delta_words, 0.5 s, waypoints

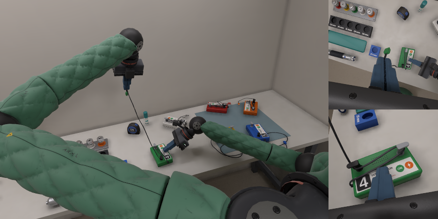R -59 803 871, -81 57 -15, -18 0 98, 0. L -191 416 844, -26 94 23, 93 18 32, 1. Camera 845, -4 54 84, 100 8 0

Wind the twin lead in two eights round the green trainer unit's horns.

R down 9 near 1 tipright 1 L right 70 down 10 away 108 tipaway 3 cw 1 tipright 2 close 1
